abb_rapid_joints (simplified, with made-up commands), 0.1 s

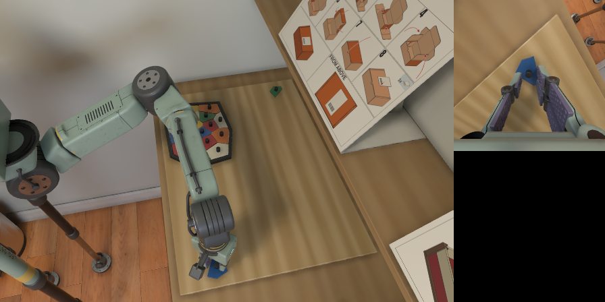R joints -14 108 88 104 -108 -88 -134, 600 -310 56, 0 1 -100, -69 72 0, 26. Torso joints 596. Base. Camera 542 -578 859, 19 58 -80, 95 -31 0
MoveAbsJ [-14.0,107.7,87.8,104.2,-107.6,-88.1,-134.1], v10, fine, tool0;
g_MoveTo 25.8;
Set_torso [596.2];
Set_base [0.0,0.0,0.0];

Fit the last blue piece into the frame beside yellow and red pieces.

MoveAbsJ [-13.9,106.7,88.8,104.6,-106.3,-87.3,-134.2], v80, fine, tool0;
Set_base [0.0,0.1,0.0];
